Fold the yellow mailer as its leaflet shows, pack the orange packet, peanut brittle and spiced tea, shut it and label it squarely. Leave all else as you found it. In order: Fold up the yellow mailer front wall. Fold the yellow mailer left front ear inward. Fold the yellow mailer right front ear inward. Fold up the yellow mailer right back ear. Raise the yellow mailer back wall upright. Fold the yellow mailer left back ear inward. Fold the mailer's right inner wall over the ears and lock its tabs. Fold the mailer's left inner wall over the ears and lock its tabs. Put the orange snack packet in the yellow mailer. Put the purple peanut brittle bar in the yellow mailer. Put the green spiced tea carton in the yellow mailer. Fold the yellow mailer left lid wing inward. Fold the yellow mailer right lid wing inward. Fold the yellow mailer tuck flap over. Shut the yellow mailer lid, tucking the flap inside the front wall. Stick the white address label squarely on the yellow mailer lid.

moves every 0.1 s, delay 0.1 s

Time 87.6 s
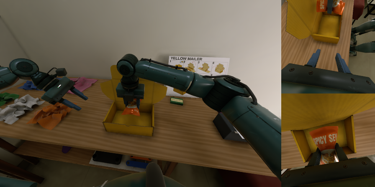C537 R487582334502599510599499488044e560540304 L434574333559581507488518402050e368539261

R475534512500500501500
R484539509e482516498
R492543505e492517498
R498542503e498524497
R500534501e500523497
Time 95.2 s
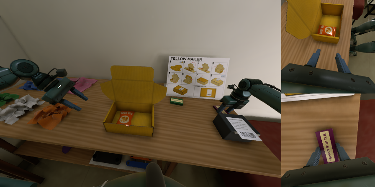C537 R630613352500599510600500502050e619554272 L434574333559581507488518402050e368539261

R500474500e503487500
R500464500e503484499
R499460500
R500459500
R500461500
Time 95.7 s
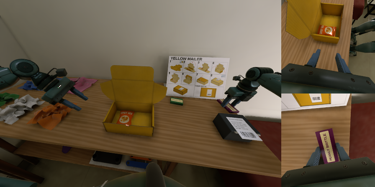C537 R630594352500599510600500502050e620545272 L434574333559581507488518402050e368539261

R500476500
R500492500
R500500500
hold
R496499501
R476495503
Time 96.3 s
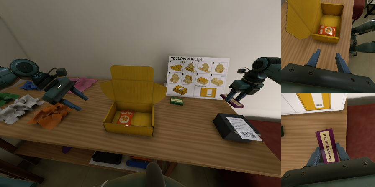C537 R630588352500599510600500502050e620543272 L434574333559581507488518402050e368539261

R453491506500501500500
R441491506500502500500
R440495506500502500500e492499510
R442499504500502501500e491499511
R443499501500502501500e490500512
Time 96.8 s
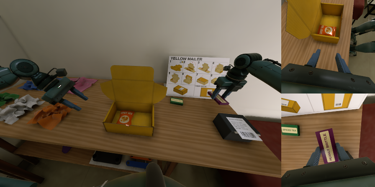C537 R607585355501599510600499500050e618543275 L434574333559581507488518402050e368539261

R446500492e493501509
R449500483500502500500
R454500472
R457500464499502501500
R459500458499502501500
